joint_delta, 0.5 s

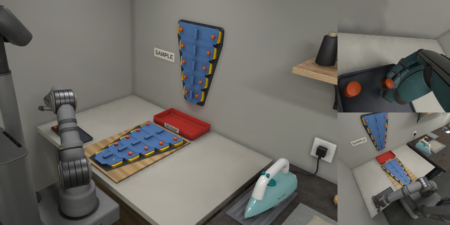R joints -65 36 7 81 -43 41 68, 308 506 18, -1 0 -100, 87 48 -1, 18, tips 13 23 104, 18 54 105, 4 53 105. Torso joints 483. Base. Camera -379 -830 809, 66 60 -44, 69 -73 4

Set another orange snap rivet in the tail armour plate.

R505487507496510515485482t500507499i500493500m500495499 B500500500
